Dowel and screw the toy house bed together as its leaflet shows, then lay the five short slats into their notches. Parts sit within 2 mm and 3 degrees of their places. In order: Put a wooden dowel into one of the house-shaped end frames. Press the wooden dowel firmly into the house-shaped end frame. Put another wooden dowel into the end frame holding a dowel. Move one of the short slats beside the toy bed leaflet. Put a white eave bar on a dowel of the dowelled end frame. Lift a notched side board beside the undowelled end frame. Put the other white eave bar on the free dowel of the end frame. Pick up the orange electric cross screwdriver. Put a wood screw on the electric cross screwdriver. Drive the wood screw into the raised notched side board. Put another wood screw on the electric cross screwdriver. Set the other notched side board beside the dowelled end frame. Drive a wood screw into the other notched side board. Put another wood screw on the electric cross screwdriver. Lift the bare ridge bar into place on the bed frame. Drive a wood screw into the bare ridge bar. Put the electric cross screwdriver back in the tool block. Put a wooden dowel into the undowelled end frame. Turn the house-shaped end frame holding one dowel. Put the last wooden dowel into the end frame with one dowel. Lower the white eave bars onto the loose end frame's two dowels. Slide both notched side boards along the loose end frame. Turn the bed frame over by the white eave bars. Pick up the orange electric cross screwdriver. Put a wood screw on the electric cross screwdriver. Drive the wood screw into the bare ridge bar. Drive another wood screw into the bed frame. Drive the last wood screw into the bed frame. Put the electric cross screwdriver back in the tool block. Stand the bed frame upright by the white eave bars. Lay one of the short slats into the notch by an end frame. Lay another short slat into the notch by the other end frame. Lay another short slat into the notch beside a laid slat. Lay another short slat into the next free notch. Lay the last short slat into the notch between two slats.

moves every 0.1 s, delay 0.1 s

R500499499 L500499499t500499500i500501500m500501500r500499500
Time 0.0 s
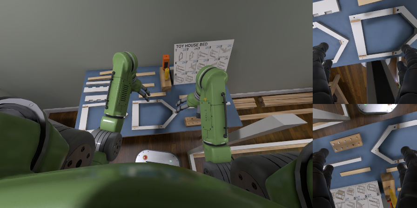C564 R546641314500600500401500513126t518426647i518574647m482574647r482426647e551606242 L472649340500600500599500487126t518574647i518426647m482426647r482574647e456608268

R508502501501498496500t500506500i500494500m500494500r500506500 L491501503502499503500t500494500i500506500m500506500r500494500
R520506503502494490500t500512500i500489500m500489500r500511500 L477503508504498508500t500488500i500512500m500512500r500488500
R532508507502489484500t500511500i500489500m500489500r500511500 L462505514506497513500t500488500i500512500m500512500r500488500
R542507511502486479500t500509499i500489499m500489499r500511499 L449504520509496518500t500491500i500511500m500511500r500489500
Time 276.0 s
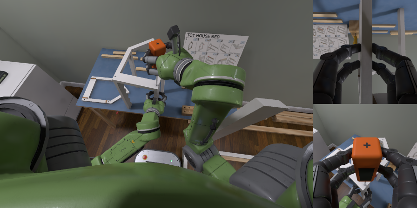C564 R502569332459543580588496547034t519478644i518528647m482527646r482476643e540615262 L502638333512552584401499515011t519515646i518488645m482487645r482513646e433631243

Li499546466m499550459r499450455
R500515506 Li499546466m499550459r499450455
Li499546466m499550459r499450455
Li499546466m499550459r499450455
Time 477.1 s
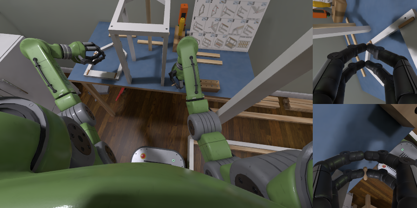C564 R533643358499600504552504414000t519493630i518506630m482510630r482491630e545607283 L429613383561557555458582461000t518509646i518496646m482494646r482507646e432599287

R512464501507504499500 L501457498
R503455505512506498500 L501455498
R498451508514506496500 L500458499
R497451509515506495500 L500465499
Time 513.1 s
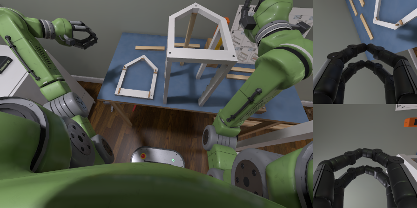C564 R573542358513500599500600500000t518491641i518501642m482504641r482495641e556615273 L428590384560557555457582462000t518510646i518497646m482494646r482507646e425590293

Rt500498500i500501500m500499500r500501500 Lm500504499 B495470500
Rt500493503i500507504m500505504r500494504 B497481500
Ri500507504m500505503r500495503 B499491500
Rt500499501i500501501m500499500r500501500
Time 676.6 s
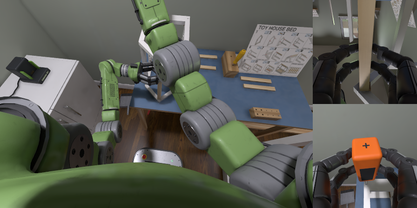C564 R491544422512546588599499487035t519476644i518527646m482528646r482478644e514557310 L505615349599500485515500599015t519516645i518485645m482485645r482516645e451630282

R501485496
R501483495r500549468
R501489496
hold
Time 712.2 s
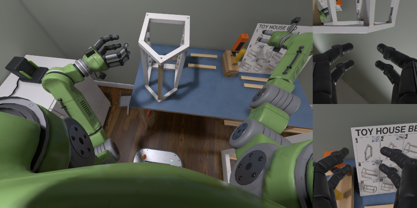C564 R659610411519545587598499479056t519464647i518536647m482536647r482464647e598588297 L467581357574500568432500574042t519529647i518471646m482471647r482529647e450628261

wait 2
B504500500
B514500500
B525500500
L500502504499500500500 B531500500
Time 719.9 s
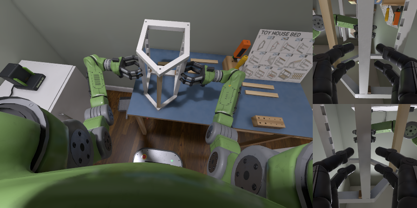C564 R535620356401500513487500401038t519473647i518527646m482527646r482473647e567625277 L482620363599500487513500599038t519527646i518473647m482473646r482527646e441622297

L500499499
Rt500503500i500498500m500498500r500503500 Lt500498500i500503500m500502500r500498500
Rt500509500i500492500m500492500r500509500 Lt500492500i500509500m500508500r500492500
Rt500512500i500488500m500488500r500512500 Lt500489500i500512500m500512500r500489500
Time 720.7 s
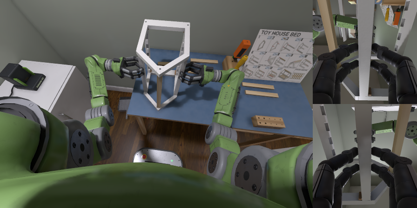C564 R534620356401500513487500401018t519483648i518517648m482518647r482483648e567626277 L482620363599500487513500599019t519517647i518482647m482482647r482518647e441622297

Rt500532481i500458472m500458472r500543471 Lt500462473i500552457m500551458r500450459
Rt500540472i500449458m500449458r500552457
Rt500540471i500449457m500449457r500552456
Rt500540472m500449457 Lt500464476r500452462
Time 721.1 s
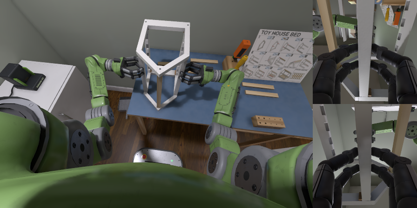C564 R534620356401500513487500401015t519485646i518516646m482516646r482485646e567626277 L483620363599500487513500599015t519515645i518484645m482484645r482515645e442622297

Rr500551457
Rm500448457
R501497498 L499497499
R501486499498500500500 L499486499498500500500
R501473500496500500500 L499473501496500500500
R501464504489500501500 L498464505489500501500
R500462507483500503500 L498461508482500502500
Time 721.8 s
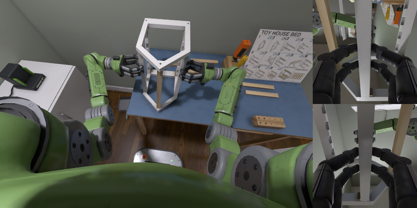C564 R534613357401501513487494401014t519486646i518516646m482515646r482485646e567624278 L483613363599500487513505599015t519514645i518484645m482485645r482515645e441620298

R500465509479500503500 L498464510479500503500
R500469511478500503500 L498469511478500503500
R500476511477500503500 L498475511477500503500
R500480509477500503500i500448456 L498480510477500503500
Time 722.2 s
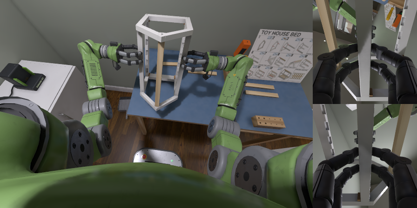C564 R534601361401500513488466407014t519486646i518516646m482515646r482485646e568620282 L483601368599500486513534593015t519514645i518484645m482485645r482515645e440615303

R500486508478500503500 L498486509478500503500
R500491508478501503500 L498491509478500502500
R500498508477501503500 L498498509478499502500
R500503508477500503500 L498504508477499503500
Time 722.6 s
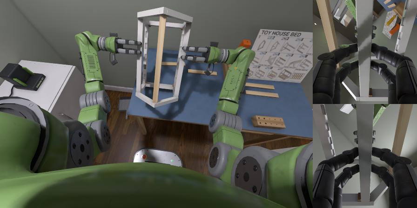C564 R533596366401500514490432427014t519486646i518516646m482515646r482485646e569615287 L482596373599500486510568573015t519514645i518484645m482485645r482515645e439609309

R500509507477500503500 L497509507477500503500
R500514505477500502500 L497514506477500503500
R500519504477500502500 L498519505477500503500
R500523504477500503500 L497524504477500503500
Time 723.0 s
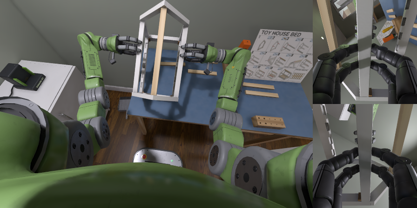C564 R532602369401500514494411455014t519485646i518516646m482515646r482485646e569615289 L481601377599500486506589545015t519515645i518484645m482485645r482515645e439608311

R500528504477500503500 L497529503478499503500
R500531503478500502500 L497532503478499503500
R500530501481500502500 L497530501481500502500
R500527499484500502500 L498527500484500502500
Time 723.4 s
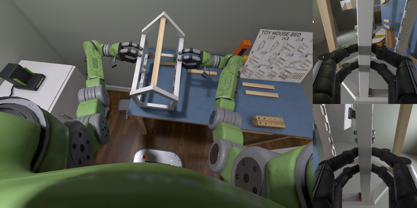C564 R532615371401500513498401486014t519485646i518516646m482515646r482485646e568615289 L481614379599500486502599513015t519515645i518484645m482485645r482515645e438607313

R500522498489500501500 L498522499490499502500
R501516498494500500500 L498516498495499501500
R501507498 L499508497
L499501498499500500500t499464475i500550459
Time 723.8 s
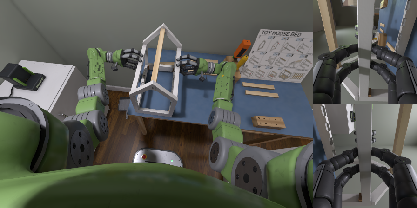C564 R531624371401500514500400499014t519485646i518515646m482516646r482485646e568616290 L480623379599500486500600501015t519515645i518485645m482485645r482515645e438607314

hold
hold
R502498499
hold
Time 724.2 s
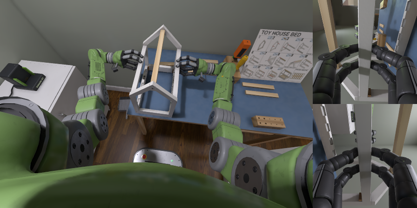C564 R531624372401500514500400499014t519485646i518515646m482516646r482485646e568616290 L480624379599500486500600500015t518515645i518485645m482485645r482515645e438607315

R502500499 L499500498
R502503499 L499504498
R502504499 L500506499499499499500
R502504499498500499500 L500506499
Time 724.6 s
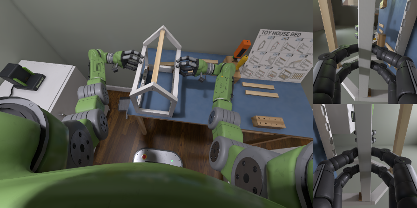C564 R531625372401500514500400499014t519485646i518515646m482516646r482485646e569616290 L480625379599500486500600500015t518515645i518485645m482485645r482515645e437607315

R502503499 L499503498
Rr500551459 L499500498
hold
hold
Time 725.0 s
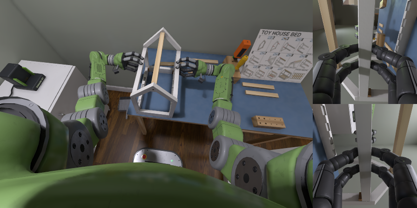C564 R532627372401501514499400500014t519485646i518515646m482516646r482485646e569616290 L481628379599499486501600499015t518515645i518485645m482485645r482515645e437607315

R502499498 L499499498
R502500499 L499500498
L499500498
hold
hold
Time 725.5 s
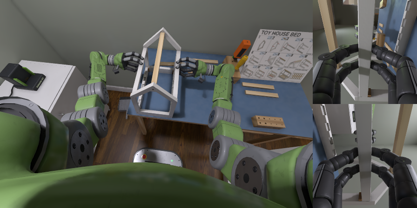C564 R532628372401501514499400500014t519485646i518516646m482516646r482485646e569616291 L481628380599499486501600499015t518515645i518485645m482485645r482515645e437607316

R500499499500500500500 L500498498
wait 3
Rt500526486i500463478m500463478r500536479 L500499498t500476487i500535480m500534480r500466481
Rt500505498i500493498m500493498r500507498 Lt500496498i500507498m500507498r500493498
Rt500499500i500501500m500500501r500499500 Lt500501500i500500501m500499500r500500501
Rt500499500i500501500m500501500 Lt500501500i500499500m500499500r500501500
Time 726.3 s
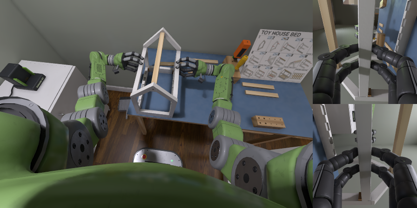C564 R532628372401501514499400500019t519483646i518518646m482518647r482482647e569616291 L480628380599499487501600499019t518518645i518483646m482482646r482518646e437607316

Rt500499500i500501500m500501500r500499500 Lt500501500i500499500m500499500r500501500
Rt500499500i500501500m500501500r500499500 Lt500501500i500498499m500499500r500501499
Rt500493500i500507500m500507500r500493500 Lt500508500i500491500m500492500r500508500
Rt500488500i500511500m500511500r500488500 Lt500511501i500489500m500489500r500510500
Rt500491500i500509500r500490500 Lt500508501i500491501m500491501r500509501
Ri500505500m500505500r500495500 Li500496501r500504501
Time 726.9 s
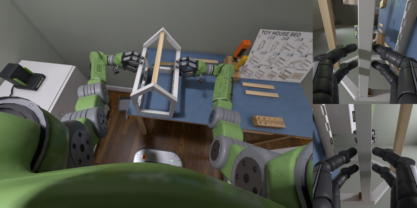C564 R532628372401501514499400500031t519476647i518523646m482523647r482477647e569616291 L481628380599499486501600499033t518525646i518476646m482476646r482524646e437607316

Ri500501500 Li500499500
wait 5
L501499498
hold
hold
hold
R517500496t500498500i500502500m500501500r500498500 L485500500
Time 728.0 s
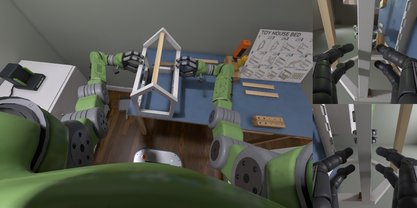C564 R532628372401501514499400500041t519472647i518528647m482529647r482472647e569616291 L481628379599499486501600499040t518528646i518472646m482472647r482528647e437607316

R534500494499501499500 L470501503500499500500
R539499494497506493500 L462500504500492500500
R538498493496513486500m500501500 L462498502500484501500
R540498491495518481500 L465496500500477501500
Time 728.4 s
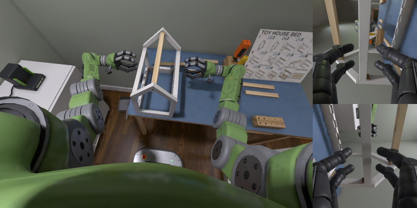C564 R545628370402509520492400504044t519470647i518530647m482529647r482470647e573615289 L468629381600499495501600499040t518528646i518472646m482472647r482528647e431604316

R544499490494520478500 L470492500501472500500
R551503491493521477500 L471490503501470500500
R557506493493521478500 L470488508500471500500
R560507494494519479500 L467487511500472500500
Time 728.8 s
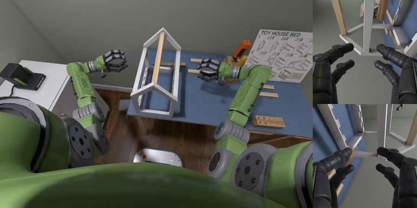C564 R566630369421541545464409520044t519470647i518530647m482530647r482470647e574619278 L454625385594500535500600500040t518528646i518472646m482472647r482528647e431619298

R560508494494518480500 L466487511500474499500
R560508493494518481500 L467487510501479499500
R560508492495517482500 L471489508501485500500
R559509493495516482500 L483493504500492500500
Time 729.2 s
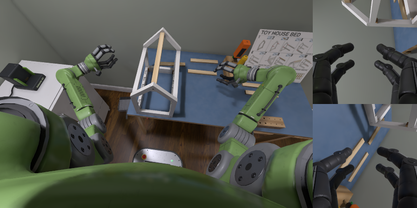C564 R593634366451564558448424539044t519470647i518530647m482530647r482470647e577619273 L439620390577500564500600500040t518528646i518472646m482472647r482528647e433624286

R560511494495516482500
R560511494495516482500 L500499500
R560512494494517483500
R559513494494517482500
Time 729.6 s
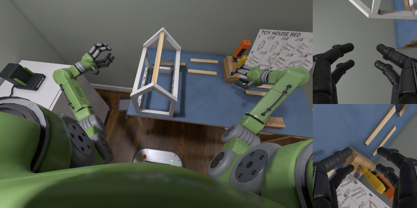C564 R624640363487579560443445561044t519470647i518530647m482530647r482470647e582618273 L436619391574500567500600499040t518528646i518472646m482472647r482528647e433624285

R559513494495517481500
R558513494495518480500
R557515495494519479500
R556517496493520478500
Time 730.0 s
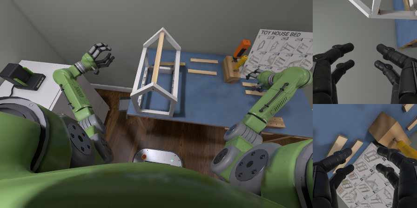C564 R647645360520582554447463577044t519470647i518530647m482530647r482470647e584619274 L436619391574500567500600500040t518528646i518472646m482472647r482528647e433624285

R553519496493521477500
R544521497493522476500
R534522498493522476500
R521521500494520477500
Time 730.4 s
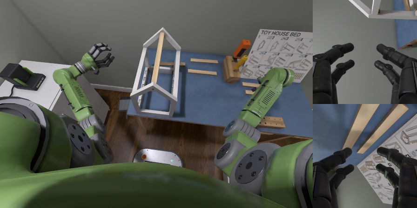C564 R672654357563572528470489595044t519470647i518530647m482530647r482470647e583619280 L436619391574500567500600499040t518528646i518472646m482472647r482528647e432624285

R510521501495517480500
R502522502496511485500
R498522502498507491500
R497515501499503496500
